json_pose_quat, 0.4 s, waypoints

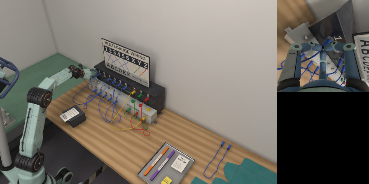R 704 200 152, 79 0 -61, 31 -87 40, 10, tips 0 -12 132, 11 6 133, -12 6 133. Base. Camera -169 -971 1186, 58 49 -65, 63 -78 -3
{"arm": {"position": [0.704, 0.200, 0.152], "rotation": [0.114, 0.867, 0.232, 0.426], "gripper": 0.010, "thumb": [0.000, -0.012, 0.132], "index": [0.011, 0.006, 0.133], "middle": [-0.012, 0.006, 0.133]}, "base": [0.000, 0.000, 0.000]}

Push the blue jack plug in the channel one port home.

{"arm": {"gripper": 0.002, "thumb": [0.000, -0.009, 0.132], "index": [0.008, 0.005, 0.132], "middle": [-0.006, 0.003, 0.131]}}
